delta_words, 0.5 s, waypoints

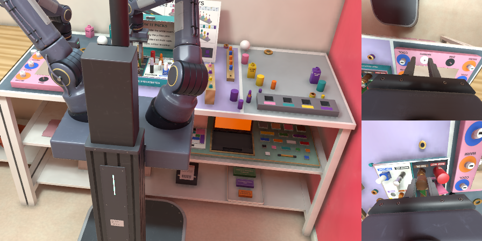R -161 835 1566, 0 100 0, -100 0 9, 28. L -430 822 1429, 0 100 0, -100 0 8, 32. Base. Camera 1749, 3 61 80, 100 -5 0

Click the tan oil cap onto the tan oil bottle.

R right 2 down 11 away 3 tipaway 0 close 28 L right 0 tipaway 0 B500500500
